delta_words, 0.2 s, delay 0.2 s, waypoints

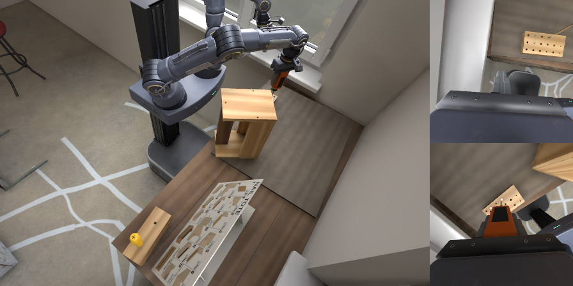R 364 741 831, -1 100 0, -92 -1 -38, 42. L 336 757 1082, 28 94 -19, -54 0 -84, 0. Base. Camera 970, 8 84 53, 100 -9 0

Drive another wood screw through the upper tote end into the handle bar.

R right 1 down 7 near 1 tipaway 0 close 10 L up 1 B500500500
